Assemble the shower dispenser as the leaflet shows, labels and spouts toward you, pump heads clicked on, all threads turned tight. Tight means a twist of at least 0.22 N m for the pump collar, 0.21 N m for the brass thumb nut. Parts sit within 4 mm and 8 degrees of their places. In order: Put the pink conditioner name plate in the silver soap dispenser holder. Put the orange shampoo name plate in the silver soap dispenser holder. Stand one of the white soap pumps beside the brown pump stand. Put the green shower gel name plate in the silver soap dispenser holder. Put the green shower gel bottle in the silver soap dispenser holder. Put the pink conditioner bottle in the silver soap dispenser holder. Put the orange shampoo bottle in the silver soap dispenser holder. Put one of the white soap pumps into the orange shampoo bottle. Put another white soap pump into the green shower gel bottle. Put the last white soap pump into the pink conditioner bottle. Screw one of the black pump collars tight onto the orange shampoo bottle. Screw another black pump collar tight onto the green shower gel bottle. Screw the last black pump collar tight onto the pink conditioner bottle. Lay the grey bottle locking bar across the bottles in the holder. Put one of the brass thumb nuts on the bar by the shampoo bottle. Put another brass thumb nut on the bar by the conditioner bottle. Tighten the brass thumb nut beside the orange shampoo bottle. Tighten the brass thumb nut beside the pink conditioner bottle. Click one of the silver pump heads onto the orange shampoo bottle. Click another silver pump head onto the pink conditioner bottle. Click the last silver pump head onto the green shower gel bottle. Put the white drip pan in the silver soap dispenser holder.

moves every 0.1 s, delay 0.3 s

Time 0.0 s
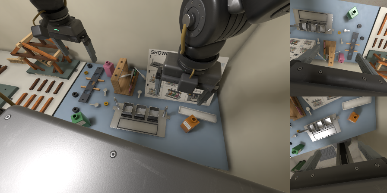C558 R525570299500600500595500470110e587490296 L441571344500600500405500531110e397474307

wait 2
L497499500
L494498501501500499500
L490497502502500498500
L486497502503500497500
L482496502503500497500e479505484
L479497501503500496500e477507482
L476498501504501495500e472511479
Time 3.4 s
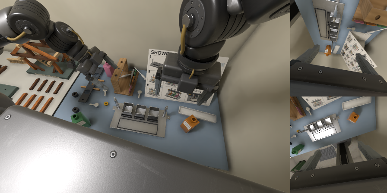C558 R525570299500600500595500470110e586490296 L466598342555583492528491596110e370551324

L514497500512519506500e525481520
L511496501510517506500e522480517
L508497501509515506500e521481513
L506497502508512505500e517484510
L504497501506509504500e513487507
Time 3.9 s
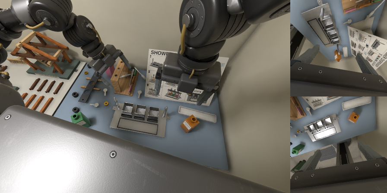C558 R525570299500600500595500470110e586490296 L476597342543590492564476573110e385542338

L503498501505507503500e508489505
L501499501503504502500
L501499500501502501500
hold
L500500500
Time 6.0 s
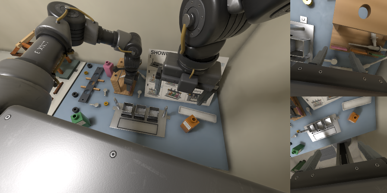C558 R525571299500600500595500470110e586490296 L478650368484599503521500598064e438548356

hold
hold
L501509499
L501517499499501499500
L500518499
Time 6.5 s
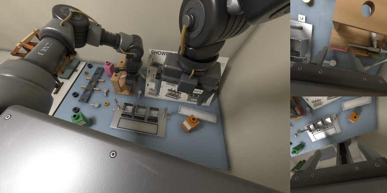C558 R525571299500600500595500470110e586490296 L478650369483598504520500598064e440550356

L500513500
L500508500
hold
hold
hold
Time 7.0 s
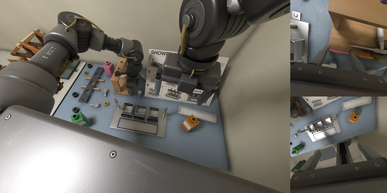C558 R525571299500600500595500470110e587490296 L478657368484599503521501598064e441554355

L500499500500500500496
hold
hold
hold
L500500500500500500496
hold
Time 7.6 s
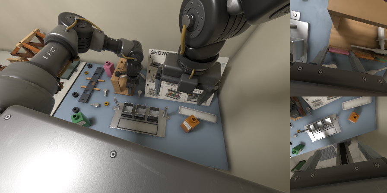C558 R525571299500600500595500470110e587490296 L478657368484599503521501598060e441555355

L500500500500500500496
hold
L500500500500500500496
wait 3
R505500514500505500500e503494494
R509500530500510500500e504487488 L500497499
R514499545500515500500e503488489 L500484499
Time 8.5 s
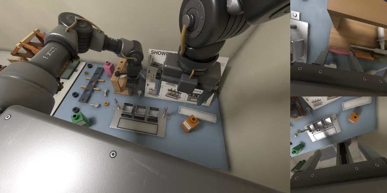C558 R525571299500600500595500470110e587490296 L478658369484599503521501598055e441555356

R516499553500518500500e498490492 L502470497500501500500
R517500557501519500500e495496498 L508465489500508499500
R517500554501519500500e493503505 L514467478499517499500e503472501
R515500547501516500500 L521468467498529498500e513464499
R512500537501513500500 L527470458498537498500e520464498
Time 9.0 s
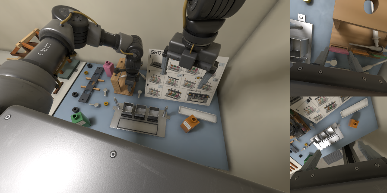C558 R531570318500600499586499448110e587486292 L479649367484599504522500597055e440550356

R507500520 L531474451499541498500
R502499506 L532480449499542498500
L533493446500543499500
L534505446501543500500
R500500500500501500500 L533517448502542500500
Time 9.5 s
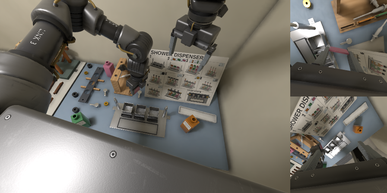C558 R538570337500600500573500431110e583488295 L491634347491599509573500568055e446535355

L532523451502541500500e556520486
R500501500500500500500 L527526458502535501500
L520526468503527501500
L512527481502515500500
L505527492
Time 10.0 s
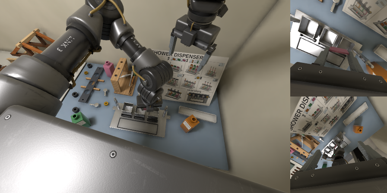C558 R537570337500600500572500431110e583488295 L508640321501599515600499499055e471539350

L501519498
hold
L500500500500500500500
hold
hold
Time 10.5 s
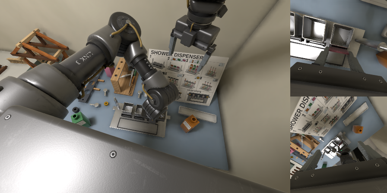C558 R537571337500600500572500431110e583488295 L512652314503599517598500481055e483551345

hold
L497501500501500505500
L496501499501500510500
L498502498501499509500
R501499499 L500504499
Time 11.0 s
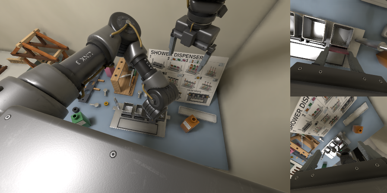C558 R537571337500600500572500431110e583488295 L512652314503599517598501481055e483551346

L500504501
L501501503
L504500502
L506500500500500499500
L504502500500500494500
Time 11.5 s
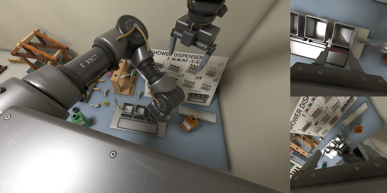C558 R537570337500600500572500431110e583488295 L511653314493598518598511481055e488552343

L500505501499500490500
L499508501499500491500
L499509500499501496500
L499509500
L500507499
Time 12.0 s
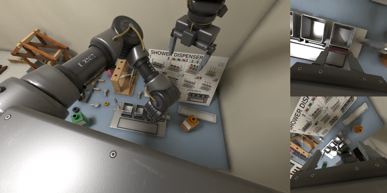C558 R537570337500600500572500431110e583488296 L512655314502599517598502481055e485553345

hold
hold
hold
hold
L500500500500500500510
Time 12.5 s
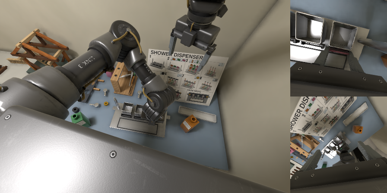C558 R537570337500600500572500431110e583488295 L512658314503599517598500480055e482557346

L501500500500500500509
hold
L500500499
hold
hold
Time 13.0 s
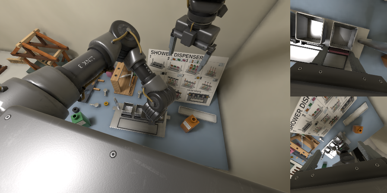C558 R537570337500600500572500431110e583488295 L512658314503599516598500480064e482557346

L500498500
L500484500500499500500
L499469503499497499500e497470504
L494460515498487498500
L487460529497476497500
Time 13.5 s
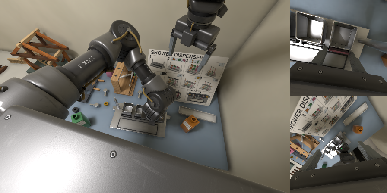C558 R537570337500600500572500431110e583488295 L512657314503599516598500480064e482557345

L480466544496469496500
L476475553495468496500
L475481558495467497500
R500500500 L475485559496466498500
L476493560497466498500e455494503
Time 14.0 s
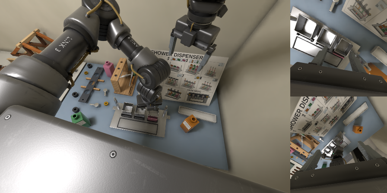C558 R537570337500600500572500431110e583488296 L506638328503599513599495516064e468540352

L476504559496467498500
L476515558496467498500
L475523557497467499500
L475527555497467500500
L478527552497468500500
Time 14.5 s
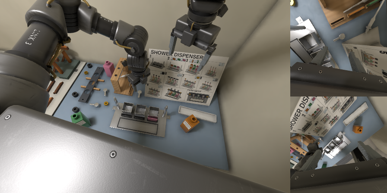C558 R537570337500600500572500431110e583488295 L494635359501600506572495569064e441536356

L483524541498474500500
L488521529499482500500
L494513515500490500500
hold
L501500500
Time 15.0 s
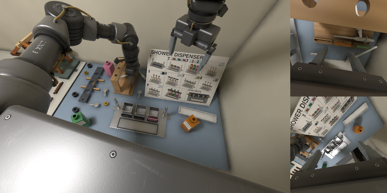C558 R537570337500600500572500431110e583488295 L483648384500600500526500597064e437547356

hold
L501502500
L501509500
L501517499499501501500
L500517499
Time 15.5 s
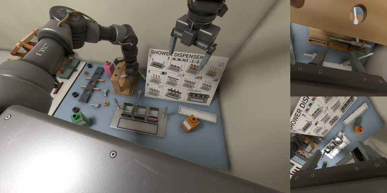C558 R537570337500600500572500431110e583488295 L482650387501600500520500598064e438551356

L500513500e506505499
L500507500
hold
hold
hold
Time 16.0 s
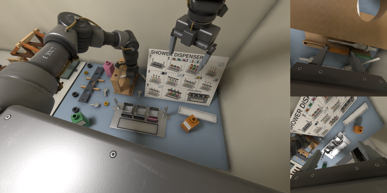C558 R537570337500600500572500431110e583488295 L482657386500600499521501598064e441555355

L500499500500500500496
hold
hold
L500500500500500500496
hold
L500500500500500500496
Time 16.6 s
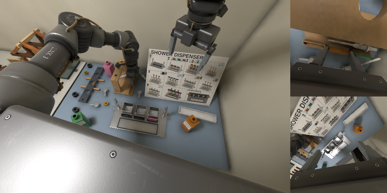C558 R537570337500600500572500431110e583488295 L482657386500600499521501598060e441555355

hold
L500500499500500500496
hold
L500500500
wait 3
L500485500
L500470498500502500500
L499459489500511500500
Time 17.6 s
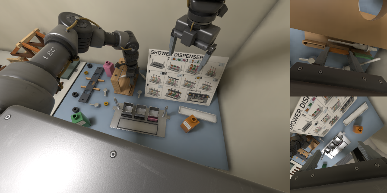C558 R537570337500600500572500431110e583488295 L482657387500600499521501598055e441555356

L497458477500521500500
L495463461500527500500
L494473448500529500500e475473496
L493481441499530500500e477479496
L493484439499531500500e483483496
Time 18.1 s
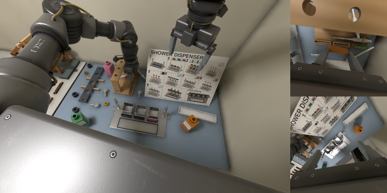C558 R537570337500600500572500431110e583488295 L482643382500600500535500594055e435544356

L493485439499530500500e488486497
L493487438499530500500e496488497
L493487439499530500500
L493491439499530501500
L494505444500531500500
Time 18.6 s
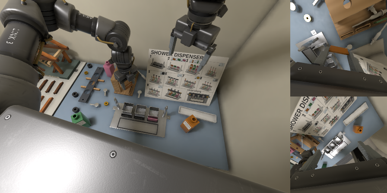C558 R537571337500600500572500431110e584488295 L478632353500600501578499562055e424533354

L495524453500530500500
L497541471499529500500
Re500500501 L499549489499527500500e510547503
L500545499500520500500
L500534501501513500500
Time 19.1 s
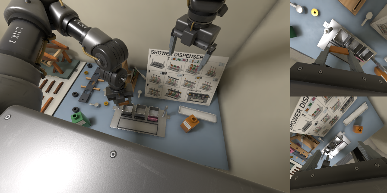C558 R537570337500600500572500431110e583488296 L474632324500600501599500513055e430535355

L500519499501507500500
L500506499500503500500
hold
hold
L501500498499500494500
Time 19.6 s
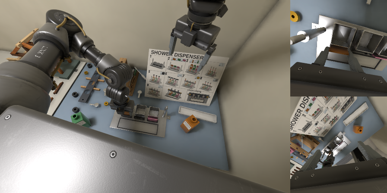C558 R537570337500600500572500431110e584488295 L474652321500600500598500480055e433553355

L502501497497500490500
L501503498498500491500
L500504500
L500503502
L500501503
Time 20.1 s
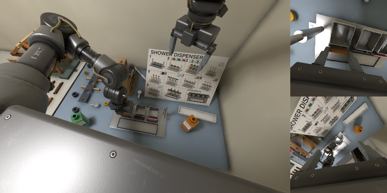C558 R537570337500600500572500431110e583488295 L474652321507600498598493480055e425555354

L497500503
L495500502500500501500
L497502501501500505500
L501505500502500509500
L502508500502500509500
